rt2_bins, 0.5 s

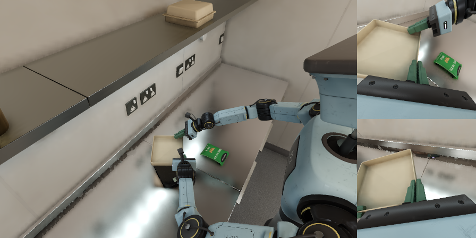R 616 -237 1048, 70 37 -61, 47 -88 1, 3. L 514 -126 1046, 42 -76 -49, -88 -48 0, 3. Camera 228 498 1917, 34 -66 -66, -88 -48 3

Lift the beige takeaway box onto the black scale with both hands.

0 129 128 126 128 128 129 243 129 128 126 128 128 128 243
